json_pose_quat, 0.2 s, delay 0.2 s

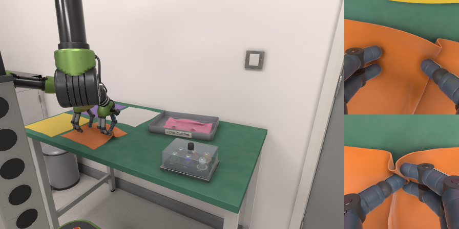R 303 -39 32, 0 0 -100, -100 -5 0, 0, tips 0 -4 142, 12 7 144, -12 7 145. L 300 138 17, -1 0 -100, 100 6 -1, 45, tips 0 31 145, 12 -31 146, -12 -31 146. Base. Camera -320 -807 469, 78 52 -35, 55 -83 0
{"right": {"position": [0.303, -0.039, 0.032], "rotation": [0.001, -0.725, 0.689, -0.001], "gripper": 0.000, "thumb": [0.000, -0.004, 0.142], "index": [0.012, 0.007, 0.144], "middle": [-0.012, 0.007, 0.145]}, "left": {"position": [0.300, 0.138, 0.017], "rotation": [0.004, -0.687, -0.727, 0.002], "gripper": 0.045, "thumb": [0.000, 0.031, 0.145], "index": [0.012, -0.031, 0.146], "middle": [-0.012, -0.031, 0.146]}, "base": [0.000, 0.000, 0.000]}

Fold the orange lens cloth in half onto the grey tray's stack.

{"right": {"position": [0.305, -0.039, 0.032], "rotation": [0.000, -0.725, 0.689, -0.001], "thumb": [0.000, 0.010, 0.133], "index": [0.012, -0.006, 0.138], "middle": [-0.012, -0.007, 0.138]}, "left": {"position": [0.299, 0.138, 0.012], "rotation": [0.007, -0.687, -0.727, 0.004], "gripper": 0.048, "thumb": [0.000, 0.034, 0.146], "index": [0.012, -0.030, 0.146], "middle": [-0.012, -0.031, 0.147]}}
